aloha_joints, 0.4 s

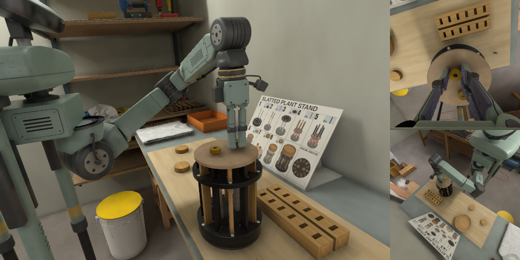R joints -34 111 62 103 62 110 -72, 608 -164 1070, 0 0 -100, -14 -99 0, 25. Torso joints 612. Base. Camera 382 -646 1272, 24 92 -31, 96 -28 -9
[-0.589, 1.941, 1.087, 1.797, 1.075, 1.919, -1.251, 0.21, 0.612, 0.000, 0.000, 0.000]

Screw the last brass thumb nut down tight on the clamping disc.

[-0.574, 1.922, 1.078, 1.794, 1.091, 1.937, -0.410, 0.00, 0.612, 0.000, 0.000, 0.000]
